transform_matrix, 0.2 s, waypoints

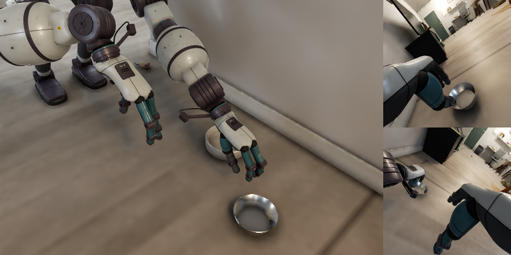R 789 -105 325, 0 0 -100, 100 0 0, 119, tips 21 -14 152, 30 130 154, 6 130 155. L 992 98 160, 35 1 -94, -94 1 -35, 35, tips 21 -30 153, 30 -86 155, 6 -86 155. Camera 1333 -416 827, -56 51 -65, 66 75 2
right matrix: -0.001 1.000 0.000 0.789 1.000 0.001 0.000 -0.105 0.000 0.000 -1.000 0.325; gripper: 0.119; thumb: 0.021 -0.014 0.152; index: 0.030 0.130 0.154; middle: 0.006 0.130 0.155
left matrix: -0.005 -0.938 0.347 0.992 -1.000 0.009 0.010 0.098 -0.012 -0.347 -0.938 0.160; gripper: 0.035; thumb: 0.021 -0.030 0.153; index: 0.030 -0.086 0.155; middle: 0.006 -0.086 0.155

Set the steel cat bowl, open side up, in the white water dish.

right matrix: -0.001 1.000 0.000 0.789 1.000 0.001 0.000 -0.105 0.000 0.000 -1.000 0.324
left matrix: -0.005 -0.938 0.348 0.992 -1.000 0.009 0.010 0.098 -0.012 -0.348 -0.938 0.159; gripper: 0.036; thumb: 0.021 -0.030 0.154
